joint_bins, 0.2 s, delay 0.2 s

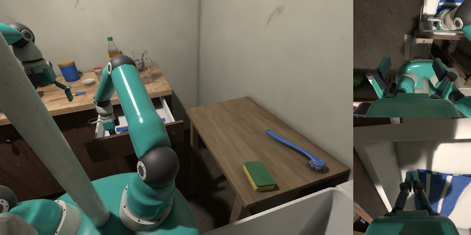R joints -21 57 89 -20 51 -53, 487 -13 786, -14 0 -99, 99 0 -14, 2. L joints -25 15 94 -18 80 30, 423 125 1082, 0 0 -100, 0 -100 0, 96. Torso joints 499. Camera -231 -185 1367, 80 -19 -57, -27 -96 -6

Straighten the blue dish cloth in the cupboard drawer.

129 131 125 128 128 127 0 128 128 128 128 128 128 255 128
